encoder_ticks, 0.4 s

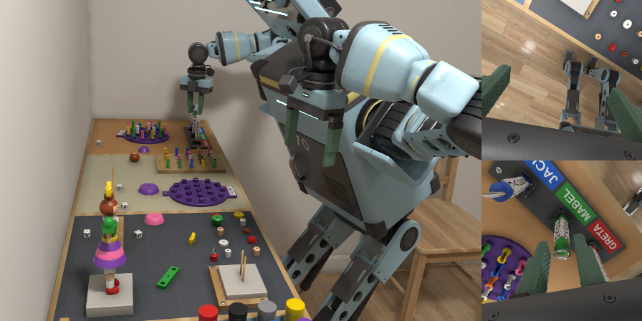R joints 99 136 -83 114 101 -77 116, 134 -645 106, 0 1 -100, -67 75 0, 28. L joints 156 60 -88 132 126 -102 76, 321 244 280, 0 0 -100, 0 -100 0, 110. Torso joints 365. Base. Camera 892 926 576, -49 -80 -35, -86 50 8
3175,3598,1104,3344,3199,1170,3363,28,3821,2736,1048,3552,3482,891,2913,110,365,0,0,2048

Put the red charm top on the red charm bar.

3150,3572,1220,3396,3236,1108,3381,28,3821,2734,1048,3551,3482,890,2913,110,365,0,0,2048
